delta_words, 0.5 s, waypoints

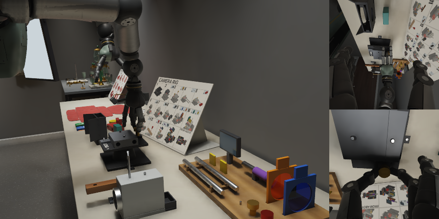R -124 311 1135, 0 100 0, -48 -1 88, 20, tips 0 -19 144, 23 78 145, 0 18 146, -23 87 141. L -237 127 1346, 16 88 -45, 94 1 35, 126, tips 0 76 145, 23 -74 147, 0 -74 147, -23 -74 147. Base. Camera 406, -1 21 98, 100 5 0

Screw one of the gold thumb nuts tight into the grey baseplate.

R up 1 cw 4 close 15t500540475i500500500m500447456r500502499 L right 0 tipaway 0 B500499500
